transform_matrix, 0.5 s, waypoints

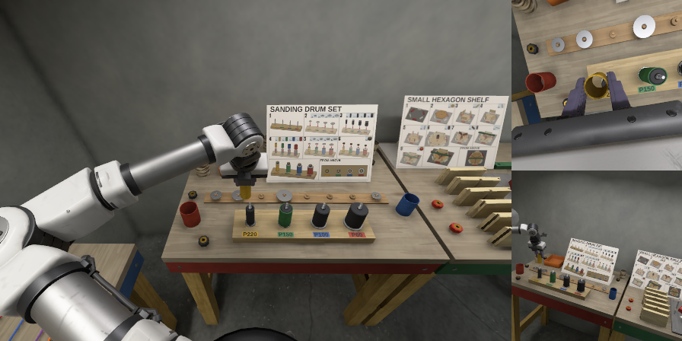R 703 29 200, 39 2 -92, 4 -100 -1, 31. Base. Head 0 41. Camera 254 0 634, 75 0 -66, 0 -100 0
matrix: 0.920 0.036 0.389 0.703 0.030 -0.999 0.021 0.029 0.390 -0.007 -0.921 0.200; gripper: 0.031
base: 0.000 0.000 0.000
head: -0.001 0.720

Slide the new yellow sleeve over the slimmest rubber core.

matrix: 0.924 0.001 0.382 0.687 -0.002 -1.000 0.007 0.019 0.382 -0.008 -0.924 0.191; gripper: 0.029
head: -0.002 0.720
